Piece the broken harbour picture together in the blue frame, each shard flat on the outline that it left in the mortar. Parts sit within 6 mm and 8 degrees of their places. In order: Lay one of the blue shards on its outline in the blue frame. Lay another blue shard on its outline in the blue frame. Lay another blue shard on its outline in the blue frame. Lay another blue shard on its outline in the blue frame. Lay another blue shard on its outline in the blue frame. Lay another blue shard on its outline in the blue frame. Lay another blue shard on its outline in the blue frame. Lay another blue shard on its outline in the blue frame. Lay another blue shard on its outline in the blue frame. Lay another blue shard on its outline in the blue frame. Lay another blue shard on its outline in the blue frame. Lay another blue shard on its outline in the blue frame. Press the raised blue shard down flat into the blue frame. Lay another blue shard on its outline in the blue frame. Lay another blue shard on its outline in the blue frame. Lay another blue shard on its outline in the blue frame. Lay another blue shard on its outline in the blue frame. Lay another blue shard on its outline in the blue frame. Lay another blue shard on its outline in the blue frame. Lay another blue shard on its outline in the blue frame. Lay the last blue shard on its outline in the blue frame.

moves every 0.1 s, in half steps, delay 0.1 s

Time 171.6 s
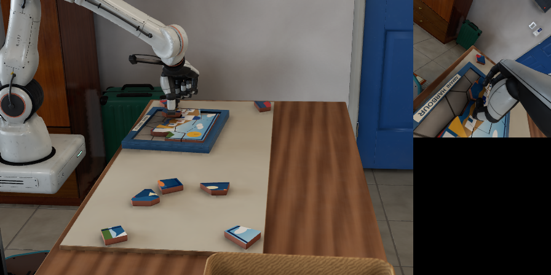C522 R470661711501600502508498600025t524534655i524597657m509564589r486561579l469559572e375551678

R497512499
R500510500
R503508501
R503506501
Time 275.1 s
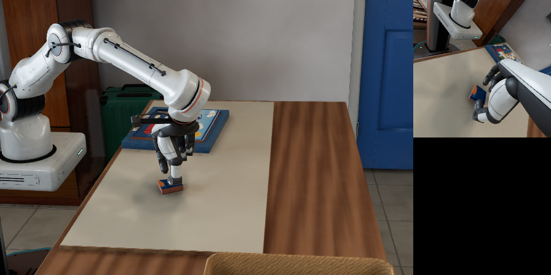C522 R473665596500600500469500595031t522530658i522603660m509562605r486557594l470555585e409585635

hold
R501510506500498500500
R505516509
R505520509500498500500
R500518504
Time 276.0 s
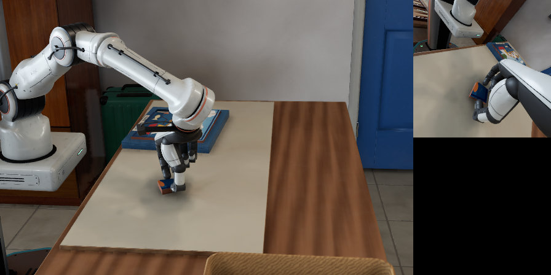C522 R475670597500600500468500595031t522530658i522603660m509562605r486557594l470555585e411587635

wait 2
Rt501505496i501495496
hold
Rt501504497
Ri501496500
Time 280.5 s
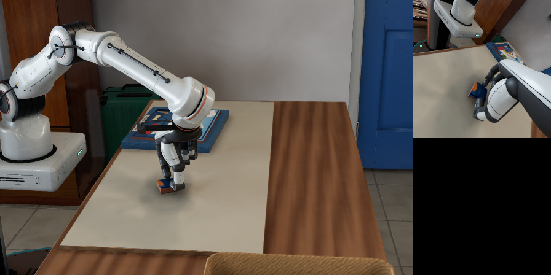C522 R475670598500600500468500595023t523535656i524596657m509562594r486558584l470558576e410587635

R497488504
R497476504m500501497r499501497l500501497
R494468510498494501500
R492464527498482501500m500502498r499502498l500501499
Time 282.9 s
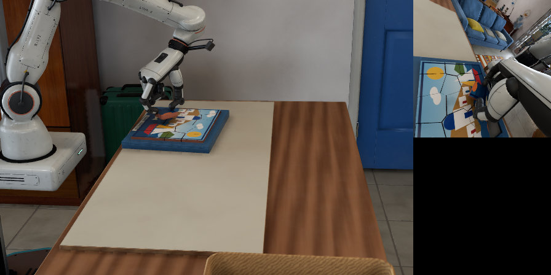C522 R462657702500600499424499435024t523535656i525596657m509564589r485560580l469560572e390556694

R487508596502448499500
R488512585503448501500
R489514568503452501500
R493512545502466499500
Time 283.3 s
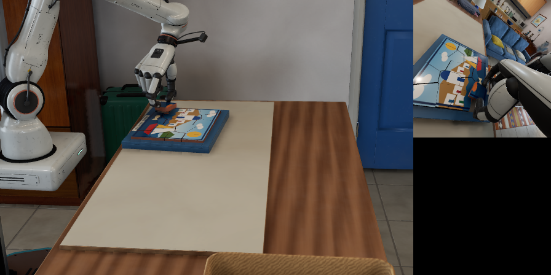C522 R459659722500600499456499410024t523535656i525596657m509564589r485560580l469560572e386556702

R494508526502480499500
R496504509503492501500
hold
R498500497502500499500
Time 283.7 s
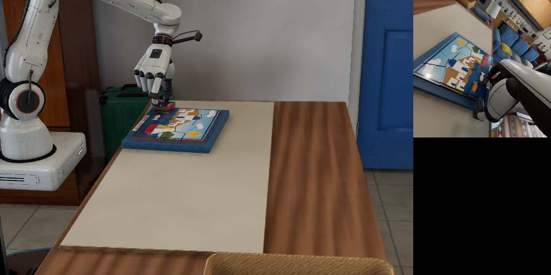C522 R459661727500600499469499405024t523535656i525596657m509564589r485560580l469560572e384556704

hold
hold
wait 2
R497500495
hold
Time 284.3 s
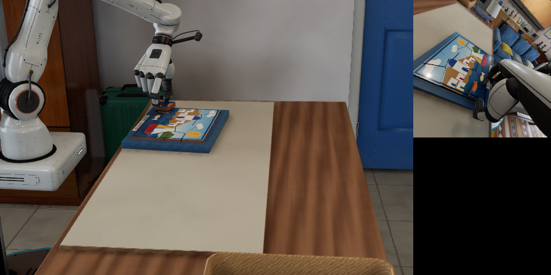C522 R459661727500600500469500405024t523535656i525596657m509564589r485560580l469560572e384556704

hold
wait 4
R495502498
R491504500500498500500
R489504501501498502500
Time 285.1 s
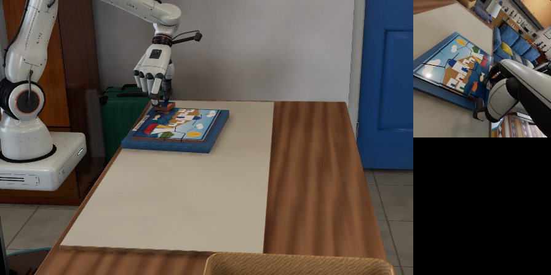C522 R458661727500600500469500405024t523535656i525596657m509564589r485560580l469560572e384555704

R489502501501498502500
R491506500
R496510500
R497512499
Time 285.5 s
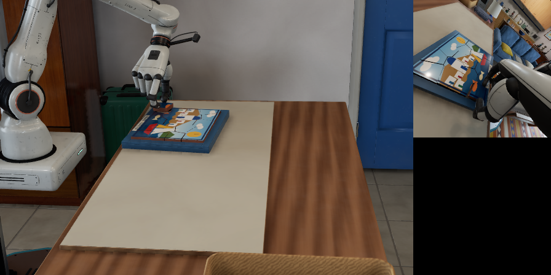C522 R457662727499600500471500404024t523535656i525596657m509564589r485560580l469560572e383555704

R498510497
R498508497
R498508497
R496508497
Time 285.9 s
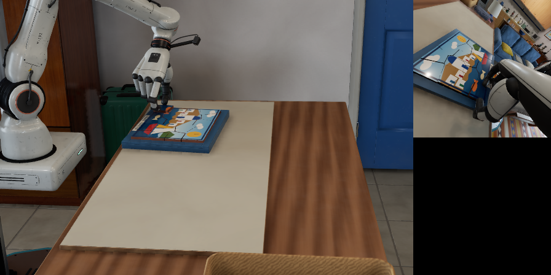C522 R457664727499600500471500404024t523535656i525596657m509564589r485560580l469560572e384556704

R496506497
hold
hold
Rt502514495i501488495r500501500
Rt501506498i501495498
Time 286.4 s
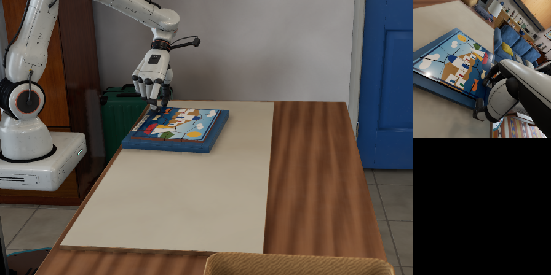C522 R457665727499600500471500404024t523535656i525596657m509564589r485560580l469560572e384556704

Rt500499500i501500500r500499500
Ri501501500r500499500
Rt500498500i500502500
Rt499495503i498506502m500499505r500499503l501498503
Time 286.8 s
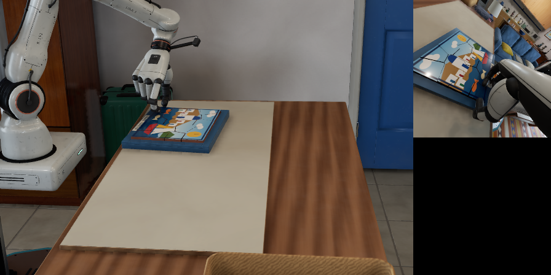C522 R457665727499600500471500404025t523534656i525596657m509564589r486559580l469560572e384556704

Rt499497501m500499508r500499505l501497504
Rt500498500m500499508l501497508
Rm500499508r500499503
R497500499i499502500r500500503l501499505
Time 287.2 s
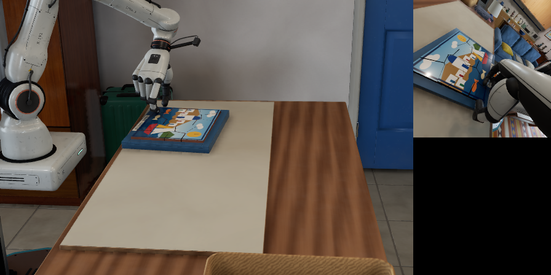C522 R457665727499600500471500404030t522531657i523601658m509563596r486558585l469556577e384556704

R497498499r500500503
R497490499m500500501r500500503
R496482497m500500502r500500503l500500502
R488466495i500499500m500500503r500500503
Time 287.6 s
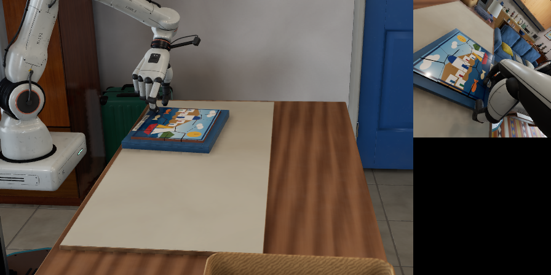C522 R457664727499600500471500404031t523530656i523603658m509562602r486558588l470555582e384556704

R477448492r500500503l500500502
R460430486m500500502r500500503l501500501
R443418479
R434418475r500499502
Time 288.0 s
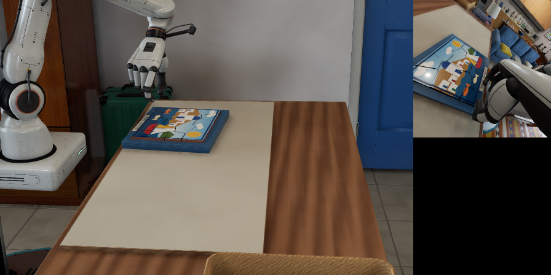C522 R453653725499600500471500404030t523530656i523602658m509562605r486558592l469555584e377553699

R435428477
R440438478500500500500
R446448482
R460464486498502501500
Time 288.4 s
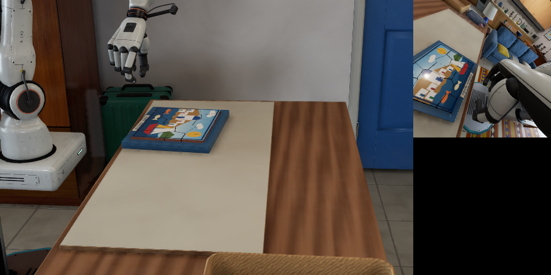C522 R440636720501600501471502404030t523530656i523602658m509562605r486557594l470555584e362549689

R473478492
R485490494
R494498497
R497502499498500501500
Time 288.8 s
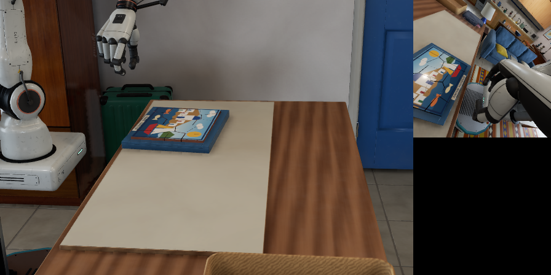C522 R434630718501600501471501404030t523530656i523602658m509562605r486557594l470555584e357548685

R497502499
hold
hold
hold
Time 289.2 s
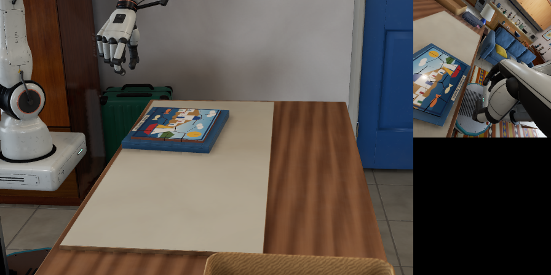C522 R434630718500600500471500404030t523530656i523602658m509562605r486557594l470555584e357548685

hold
hold
hold
hold
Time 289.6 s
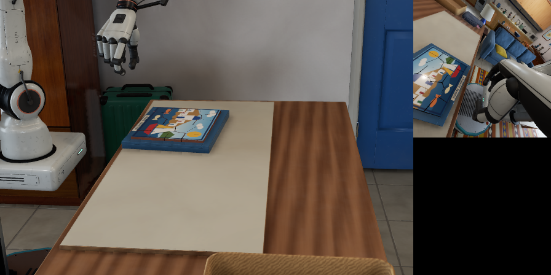C522 R434630718500600500471500404030t523530656i523602658m509562605r486557594l470555584e357548685

hold
hold
hold
hold
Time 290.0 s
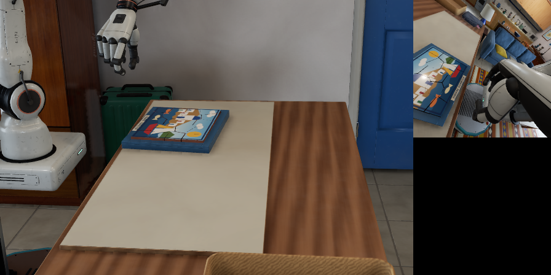C522 R434630718500600500471500404030t523530656i523602658m509562605r486557594l470555584e357548685

done
